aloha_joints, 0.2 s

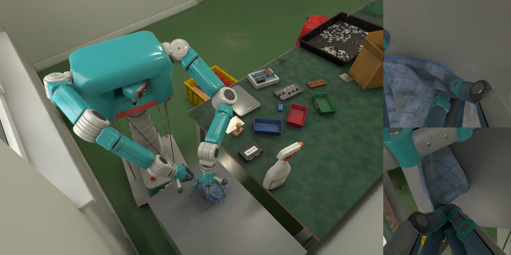R joints 106 7 -131 64 10 20 -30, 511 108 738, 7 58 -81, -79 -46 -40, 0, tips 0 -4 124, 6 0 127, 0 4 127, -7 0 128. L joints 58 33 -52 77 -129 62 27, 624 137 738, 45 -25 -86, 80 -31 51, 0, tips 0 9 125, 75 0 122, 0 -3 127, -75 0 122. Torso joints 345. Camera 1002 -49 1756, -58 22 -79, 41 91 -5
[1.010, 0.580, -0.912, 1.347, -2.247, 1.075, 0.472, 0.00, 0.000, 0.009, 0.125, 0.075, 0.000, 0.122, 0.000, -0.003, 0.127, -0.075, 0.000, 0.122, 1.848, 0.115, -2.289, 1.120, 0.181, 0.354, -0.522, 0.00, 0.000, -0.004, 0.124, 0.006, 0.000, 0.127, 0.000, 0.004, 0.127, -0.007, 0.000, 0.128, 0.345]

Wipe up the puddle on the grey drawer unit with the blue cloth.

[1.020, 0.529, -0.929, 1.302, -2.279, 1.063, 0.498, 0.00, 0.000, -0.024, 0.099, 0.076, 0.000, 0.121, 0.000, 0.043, 0.082, -0.075, 0.000, 0.122, 1.844, 0.132, -2.313, 1.151, 0.188, 0.332, -0.496, 0.00, 0.000, 0.027, 0.098, -0.041, 0.000, 0.083, 0.000, -0.043, 0.083, 0.040, 0.000, 0.082, 0.345]
